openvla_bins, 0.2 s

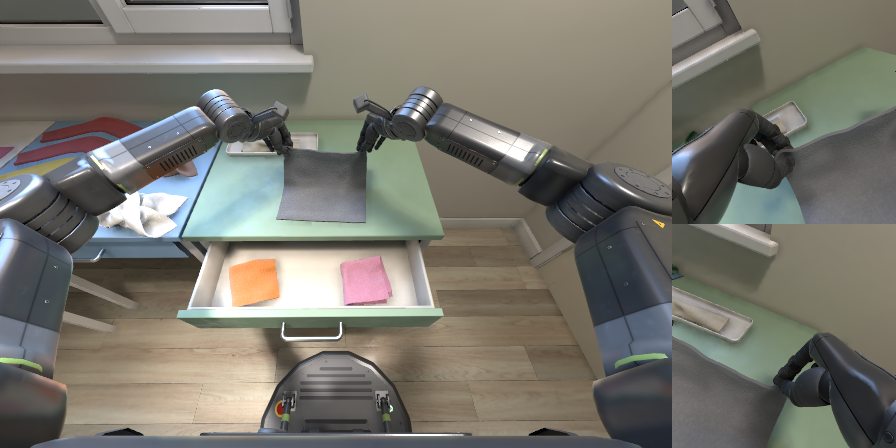R 68 -206 641, -35 45 82, 0 -88 48, 0, tips 8 47 122, 19 50 125, 4 63 124, -13 52 122, -28 54 109. L -134 -199 651, 28 47 83, -5 88 -48, 0, tips 17 -42 122, 22 -57 125, 4 -55 123, -13 -52 122, -28 -54 109. Base. Head 0 48. Camera 1290, 0 -58 -82

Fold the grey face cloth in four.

128 130 126 130 129 127 0 128 128 128 128 128 128 128 128 128 128 128 128 128 128 128 128 130 127 131 129 129 0 128 128 128 128 128 128 128 128 128 128 128 128 128 128 128 128 128 128 128 128
